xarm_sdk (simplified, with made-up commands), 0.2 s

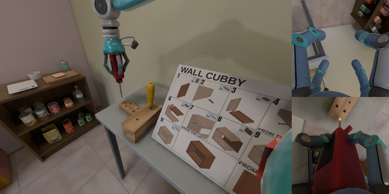R 579 -222 215, 0 -1 -100, 10 100 -1, 35, tips 0 -26 122, 23 0 123, 0 23 123, -25 0 123. L 466 273 163, 53 -24 -82, 42 91 1, 64, tips 0 39 123, 39 0 123, 0 -39 123, -39 0 123. Base. Head -37 34. Camera 148 -53 374, 67 -50 -55, -60 -80 0
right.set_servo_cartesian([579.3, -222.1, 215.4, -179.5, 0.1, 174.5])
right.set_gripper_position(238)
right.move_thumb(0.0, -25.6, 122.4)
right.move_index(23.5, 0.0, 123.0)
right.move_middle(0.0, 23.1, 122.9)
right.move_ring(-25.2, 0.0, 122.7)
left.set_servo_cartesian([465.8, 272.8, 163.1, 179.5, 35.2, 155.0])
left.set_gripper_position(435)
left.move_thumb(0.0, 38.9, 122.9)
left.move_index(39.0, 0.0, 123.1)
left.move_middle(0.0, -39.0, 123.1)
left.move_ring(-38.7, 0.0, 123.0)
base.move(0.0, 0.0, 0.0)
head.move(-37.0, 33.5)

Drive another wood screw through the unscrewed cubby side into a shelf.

right.set_servo_cartesian([579.1, -222.3, 216.8, -179.5, 0.5, 174.5])
right.set_gripper_position(141)
right.move_thumb(0.0, 2.4, 106.1)
right.move_index(-14.8, 0.0, 95.6)
right.move_middle(0.0, -13.7, 97.0)
right.move_ring(12.9, 0.0, 96.2)
left.set_servo_cartesian([465.3, 272.8, 163.4, 179.5, 35.3, 155.0])
left.set_gripper_position(436)
left.move_thumb(0.0, 38.9, 122.8)
left.move_index(39.3, 0.0, 123.3)
left.move_middle(0.0, -39.3, 122.9)
left.move_ring(-39.5, 0.0, 122.9)
base.move(0.1, 0.0, 0.0)
